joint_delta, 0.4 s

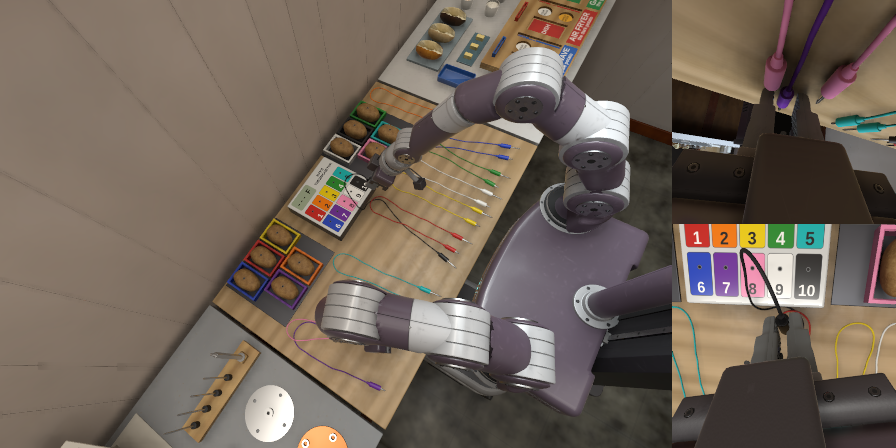R joints -16 28 17 104 -2 7 6, 515 -63 141, 39 10 -92, 21 -98 -2, 12. L joints 22 51 15 111 7 42 1, 245 245 20, -55 -31 -77, 49 -87 -1, 21. Torso joints 768. Base. Camera 247 344 1017, 30 -26 -92, -83 -54 -12

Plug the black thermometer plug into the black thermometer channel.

R515523513472469436500489 L506440485527482519500505 B500500500
